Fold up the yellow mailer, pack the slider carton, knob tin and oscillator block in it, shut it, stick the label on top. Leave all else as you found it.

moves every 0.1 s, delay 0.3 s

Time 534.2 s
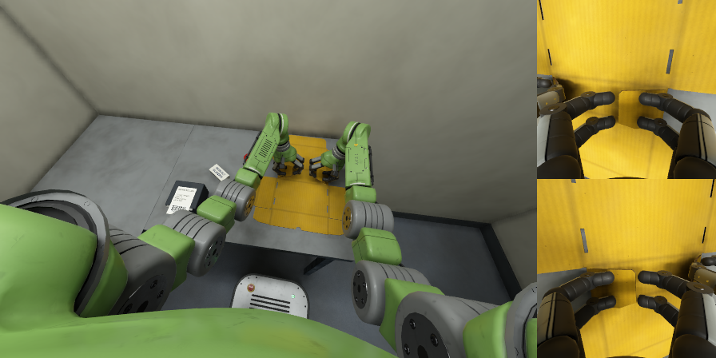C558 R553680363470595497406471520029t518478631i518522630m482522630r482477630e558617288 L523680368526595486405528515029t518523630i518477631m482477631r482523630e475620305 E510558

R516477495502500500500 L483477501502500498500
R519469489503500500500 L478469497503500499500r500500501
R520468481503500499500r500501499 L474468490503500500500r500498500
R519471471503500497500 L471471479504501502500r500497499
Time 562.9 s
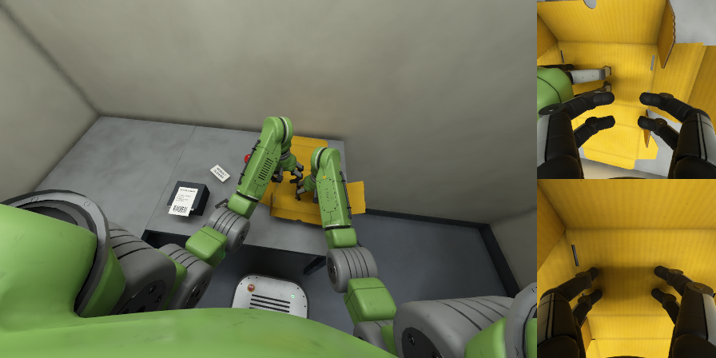C558 R543683341500600501402500518076t519454647i518547646m482546647r482455646e547628264 L517663351518598497403519518030t518523631i518477630m482477630r482523631e471628290 E510558

L507509547507499499500
Ri500492501 L506514543506500499500
L504524529504500499500
L502533514
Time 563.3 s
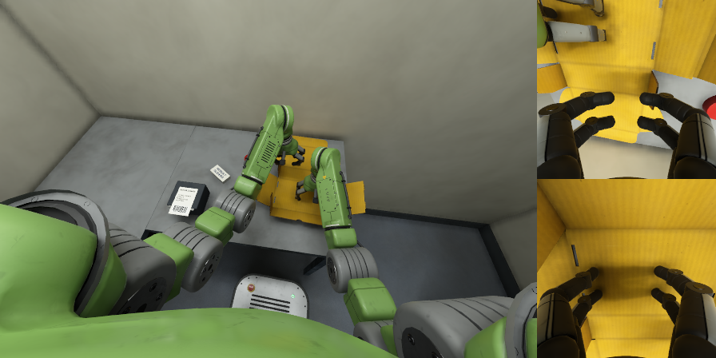C558 R543683341500600501402500518076t519454647i518547646m482545647r482455647e547628264 L521663373521597509404519520030t518523631i518477630m482477630r482523631e475623302 E510558

Ri500491501 L501537504
L499534499
L498515489502500500500
Rm500501500 L496494481
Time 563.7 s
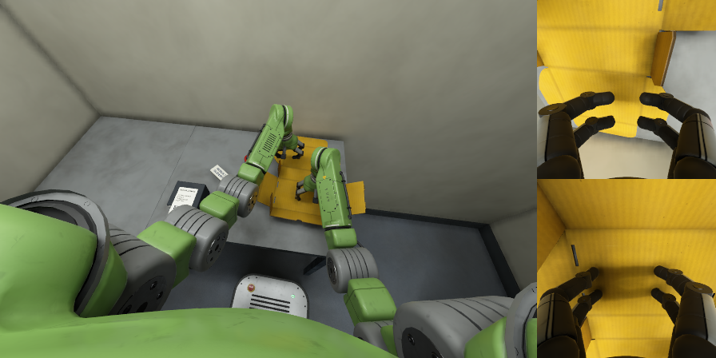C558 R543683341500600501402500518076t519454647i518546647m482545647r482454647e547628264 L523673388522596515404518521030t518523631i518477630m482477630r482523631e477618309 E510558

L496482478501500499500
L496481477501499499500t500499500
R501511497r500506501 L497482476503499500500
Ri500495501 L496486474504499500500t500498499
